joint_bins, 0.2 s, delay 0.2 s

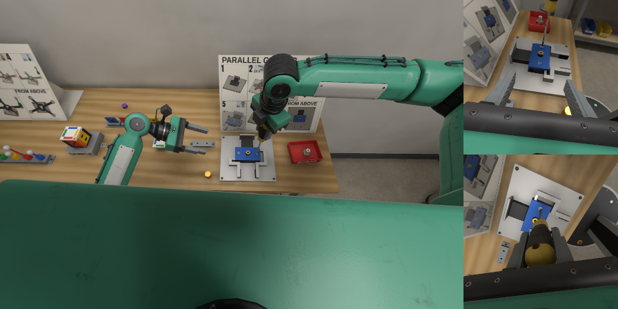R joints 83 33 -92 121 81 -87 -37, 447 -76 197, 1 1 -100, -81 -58 -1, 33. L joints 1 25 -8 117 84 -81 119, 440 124 131, 5 -89 -44, -100 -5 -1, 74. Torso joints 707. Base. Head 4 63. Camera 118 4 677, 45 3 -89, 6 -100 0

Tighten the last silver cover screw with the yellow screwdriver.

132 128 123 128 129 133 37 1 128 128 128 128 128 128 128 172 128 128 128 128 128 128
